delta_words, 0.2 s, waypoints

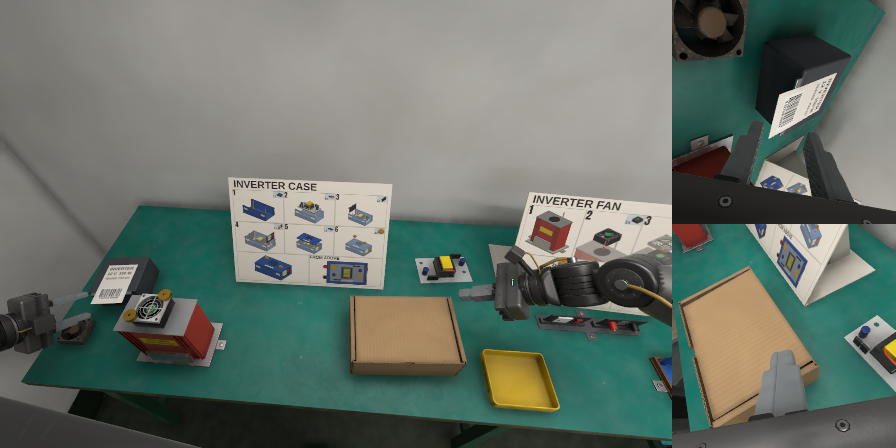R 287 641 355, -70 67 26, 35 0 94, 0. L -595 695 356, 34 62 70, -3 -74 67, 40. Base. Camera 811, 0 75 66, 100 0 0

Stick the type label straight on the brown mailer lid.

R right 0 open 1 L right 11 down 20 away 21 B500500500
